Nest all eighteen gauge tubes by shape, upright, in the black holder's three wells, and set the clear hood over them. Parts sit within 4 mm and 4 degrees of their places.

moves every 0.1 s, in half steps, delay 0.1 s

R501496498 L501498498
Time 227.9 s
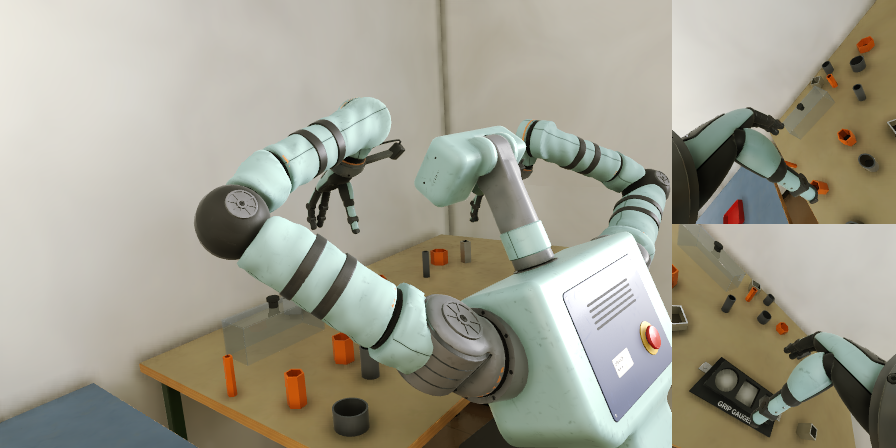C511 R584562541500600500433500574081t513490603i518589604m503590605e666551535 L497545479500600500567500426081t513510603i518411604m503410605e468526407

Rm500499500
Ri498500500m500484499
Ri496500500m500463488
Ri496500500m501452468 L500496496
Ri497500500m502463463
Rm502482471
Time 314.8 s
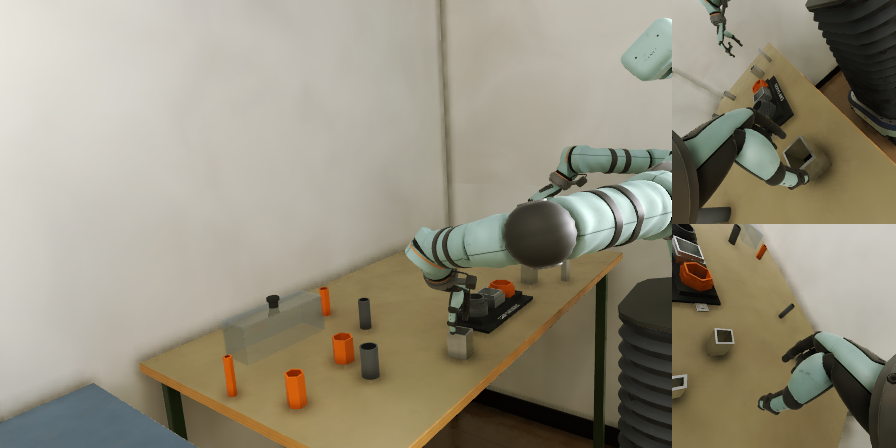C511 R643586624500600500403500525038t512505605i513573605m505536562e739550617 L556607504500600500445500417035t512493605i513428605m505463563e566541421

L501512498t500497500i500503500
L501504498t500500499i500499500
Lt500500499
Lt500501500
hold
Lt500497501i500503500
Lt500494500i500505500
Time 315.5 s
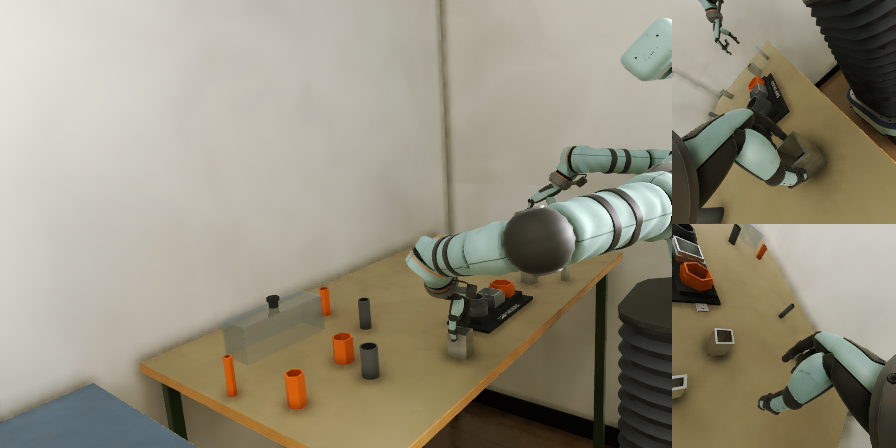C511 R643586624500600500403500525038t512505605i513573605m505536562e739550617 L556610504500600500445500417032t513491604i513431605m505463562e566543421

L503498499t500495500i500505500
Lt500496500i500505500
Lt500496500i500505500
Lt500501500i500501500
Lt500496499i500505499
Lt501491498i501509498m500500498
L500496500t501487498i501512498m500500497
L500486500
L502474501t501487498i502512498m500500497
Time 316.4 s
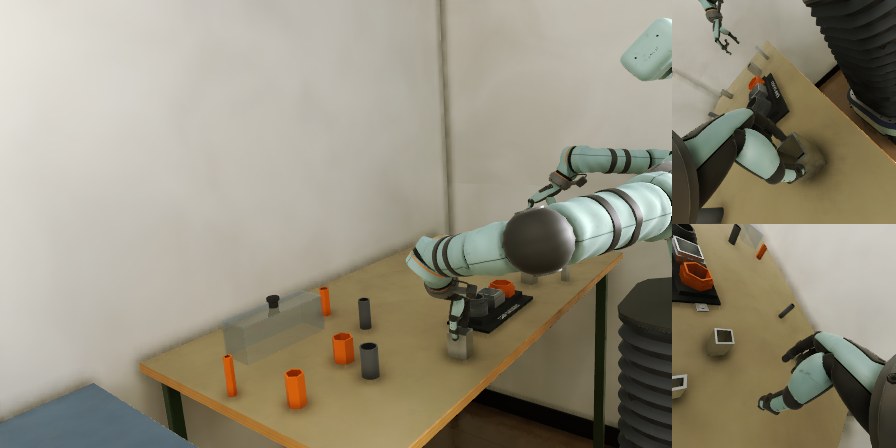C511 R643586624500600500403500525038t512505605i513573605m505536562e739550617 L556610504500600500445500417023t513486604i512438605m505463560e566543422

L506460507500502500500m500500497
L509450518
L517442543498502499500m500500497
L526438567496504498500
L532446582496506498500
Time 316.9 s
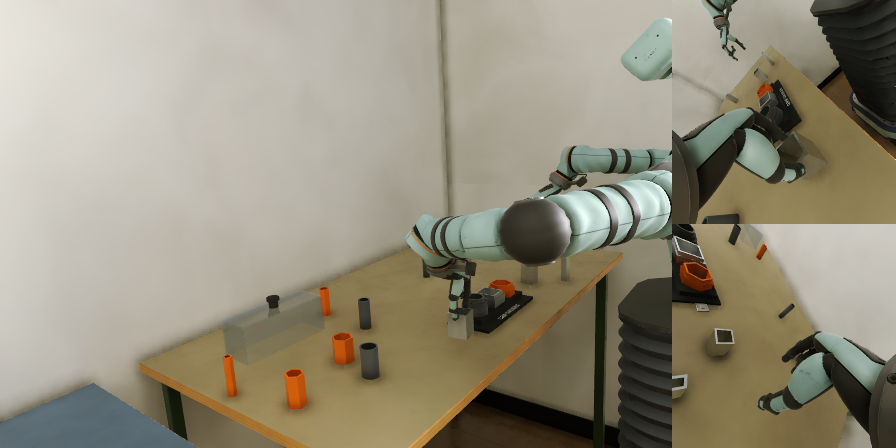C511 R643586624500600500403500525038t512505605i513573605m505536562e739550617 L557599509500600499444500417022t513485604i513438605m505463556e564540424

L538456589496506498500m500500498
L544466589496506500500e472508591
L549474589496506500500
L551482588496506500500
L556490588496506498500m500499499
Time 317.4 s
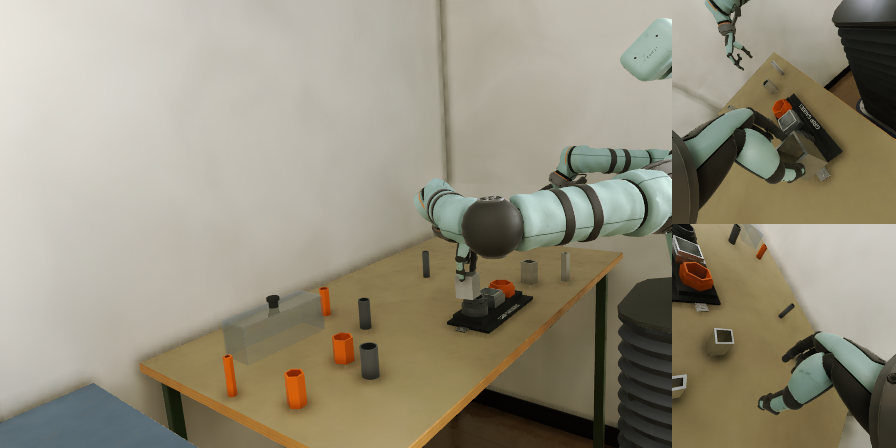C511 R643586624500600500403500525038t512505605i513573605m505536562e739550617 L568589534501600494439496421022t513485604i513438605m505463554e557543447

L559494585496506498500
L560496579497506501500
L551502562497506501500
L536508541
L523512522
